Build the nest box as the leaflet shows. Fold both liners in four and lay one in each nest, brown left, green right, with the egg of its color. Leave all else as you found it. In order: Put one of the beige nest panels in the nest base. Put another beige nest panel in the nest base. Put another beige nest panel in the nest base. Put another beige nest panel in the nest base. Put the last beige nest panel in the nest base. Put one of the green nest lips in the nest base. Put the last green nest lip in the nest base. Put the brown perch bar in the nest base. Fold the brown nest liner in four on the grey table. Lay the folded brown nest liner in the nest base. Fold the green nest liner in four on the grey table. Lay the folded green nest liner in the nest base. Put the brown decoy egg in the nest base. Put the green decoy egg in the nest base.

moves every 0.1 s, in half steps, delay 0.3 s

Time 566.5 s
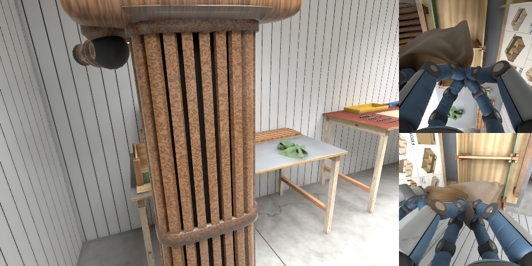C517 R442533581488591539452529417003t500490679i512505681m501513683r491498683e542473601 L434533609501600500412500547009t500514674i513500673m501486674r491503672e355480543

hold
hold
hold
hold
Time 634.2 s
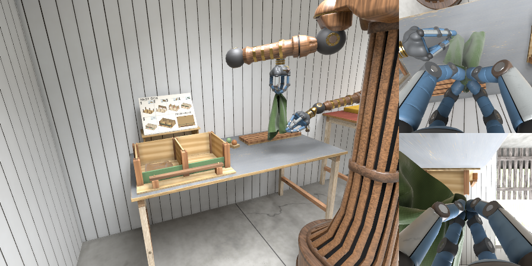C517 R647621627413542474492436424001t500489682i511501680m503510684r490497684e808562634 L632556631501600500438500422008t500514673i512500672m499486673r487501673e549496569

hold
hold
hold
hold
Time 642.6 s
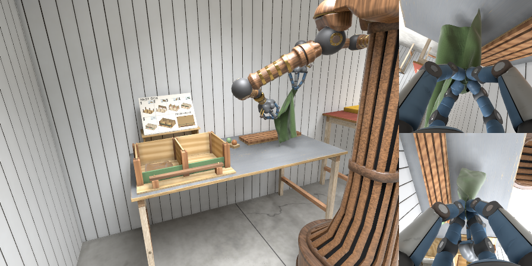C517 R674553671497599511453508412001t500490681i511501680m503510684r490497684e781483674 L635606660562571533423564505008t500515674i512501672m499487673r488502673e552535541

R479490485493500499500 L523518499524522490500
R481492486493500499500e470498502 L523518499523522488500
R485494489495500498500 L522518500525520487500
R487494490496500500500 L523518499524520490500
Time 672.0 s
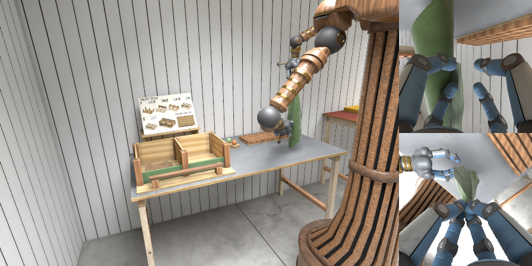C517 R666547657500600500596500529002t500489681i508502679m501511684r490497684e761433662 L653630650550542576425564514051t500535679i535500679m500465679r465500679e578567506

L504498498
hold
hold
hold
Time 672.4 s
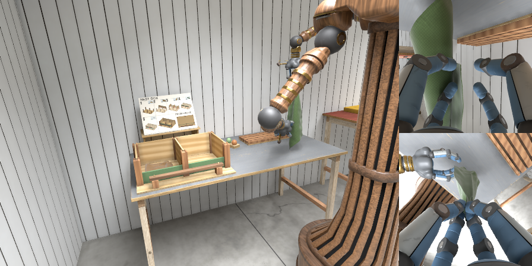C517 R666547657500600500596500529002t500489681i508502679m501511684r490497684e761433662 L653630651550542576425564514051t500535679i535500679m500465679r465500679e578568507

hold
hold
hold
hold
hold
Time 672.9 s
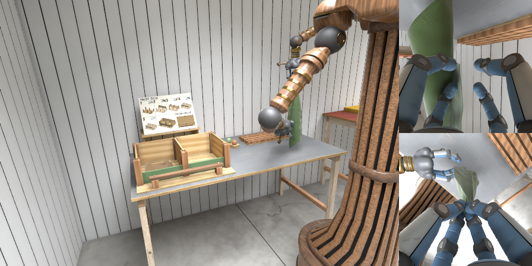C517 R666547657500600500596500529002t500489681i508502679m501511684r490497684e761433662 L653630651550542576425564514051t500535679i535500679m500465679r465500679e579568506

hold
hold
hold
Lt500494500i494500500m500506500r506500500
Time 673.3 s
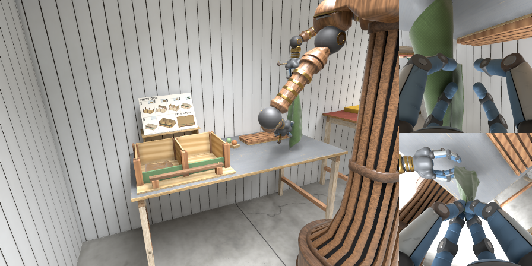C517 R666547657500600500596500529002t500489681i508502679m501511684r490497684e761433662 L653630651550542576425564514051t500535679i535500679m500465679r465500679e579568506

Lt500492500i493500500m500508500r508500500
Lt500492497i488500495m500513495r512500495
Lt500499500i498500500m500502500r502500500
Lt500499500i499500500m500501500r501500500
Lt500490496i486500494m500514494r514500494
Lt500499501i500500501m500500501r500500501
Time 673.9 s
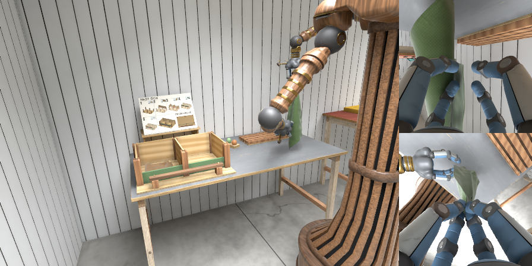C517 R666547657500600500596500529002t500489681i508502679m501511684r490497684e761433662 L653630651550542576425564514035t500527678i528500678m500473678r473500678e579568506

Lt500498500i496500499m500504499r504500499
Lt500489494i484500491m500516491r516500491
Lt500498499i498500499m500502499r502500499
Lt500494497i492500496m500508496r508500496
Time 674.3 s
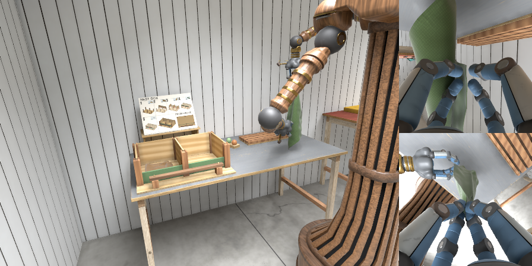C517 R666547657500600500596500529002t500489681i508502679m501511684r490497684e761433662 L653630651550542576425564514021t500521676i519500675m500481675r481500675e579568506

L505500502t500507505i510500507m499491507r488499507
L506500504t500503504i506500506m500494506r489500506
L506498504t500502504i505500505m500496505
Lt500497501i499500502m500502501
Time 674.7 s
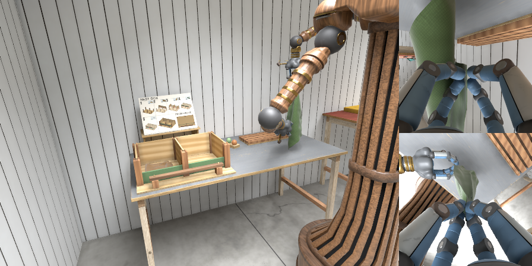C517 R666547657500600500596500529002t500489681i508502679m501511684r490497684e761433662 L653630651550542576425564514013t500518675i514500673m500486673r485500673e579568506

Lt500495500i496500500m500505500
Lt500495500i495500500m500505500
Lt500495500i495500500m500505500
Lt500495500i495500500m500505500
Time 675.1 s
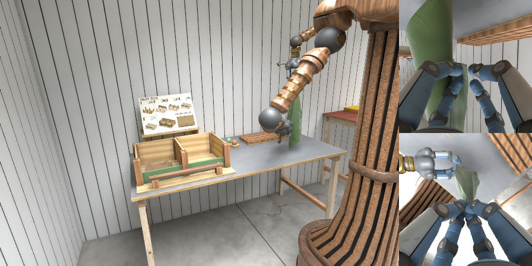C517 R666547657500600500596500529002t500489681i508502679m501511684r490497684e761433662 L654630652550542576425564514019t500519679i520500679m500481679r475500679e579569507

Lt500495500i495500500m500506500
Lt500495500i494500500m500506500
Lt500494499i493501499m500507499
Lt500493499i492501499m500508500
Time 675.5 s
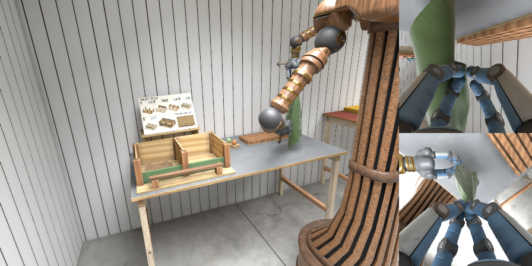C517 R666547657500600500596500529002t500489681i508502679m501511684r490497684e761433662 L654630652550542576425564514007t500513679i515500679m500487679r475500679e579569507

Lt500491499i492501500m500508500
Lt500486492i480502488m500518489r515500493
Lt500472481i461502472m500539475r532500481
Lt500462470i447502455m501554457r543500469
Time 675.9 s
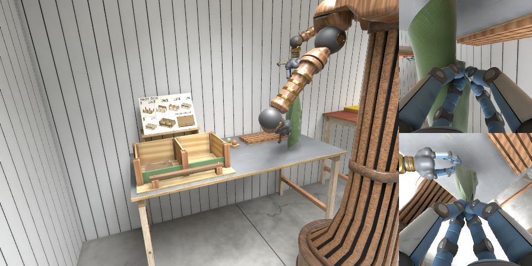C517 R666547657500600500596500529002t500489681i508502679m501511684r490497684e761433662 L654630652550542576425564514001t500511681i513498682m500491681r475500679e579569507

Lt500462472i448502457m500553459r538500472
hold
Lm500551458r534497474
hold
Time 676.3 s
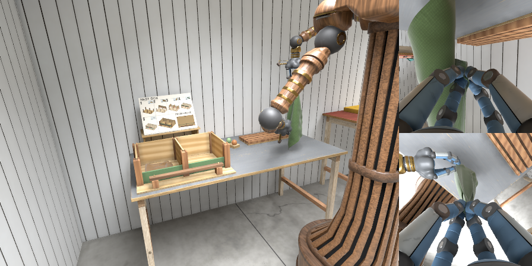C517 R666547657500600500596500529002t500489681i508502679m501511684r490497684e761433662 L654630652550542576425564514000t500511682i512500682m500494682r483502676e579569507

hold
hold
hold
hold
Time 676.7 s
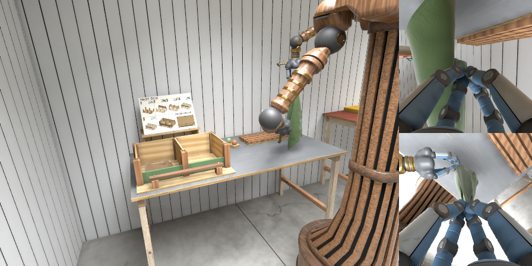C517 R666547657500600500596500529002t500489682i508502679m501511684r490497684e761433662 L654630652550542576425564514000t500511682i512500683m500495682r485503675e580569507

hold
hold
hold
hold
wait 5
